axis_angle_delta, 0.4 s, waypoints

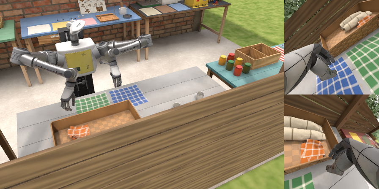R 603 -174 168, -4 4 -100, 68 -73 -5, 30, tips 15 28 134, 25 74 135, 7 74 135, -11 74 131. L 474 193 166, 0 0 -100, -100 0 0, 26, tips 15 -30 133, 25 -72 135, 6 -73 135, -11 -74 131. Base. Camera 1845 -213 1188, -71 33 -62, 42 91 0

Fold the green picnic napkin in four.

right position: -5.4 2.5 -1.0; rotation: -0.03 -0.04 1.00 15.9; gripper: 3.0; thumb: 0.0 0.0 0.0; index: 0.0 0.0 0.0; middle: 0.0 0.0 0.0; ring: 0.0 0.0 0.0
left position: -0.4 -3.1 -1.0; rotation: 0.29 -0.35 0.89 0.3; gripper: 2.9; thumb: 0.0 0.3 0.0; index: 0.0 -0.1 0.0; middle: 0.0 0.1 0.0; ring: 0.0 -0.1 0.0
base: 0.0 0.0 0.0
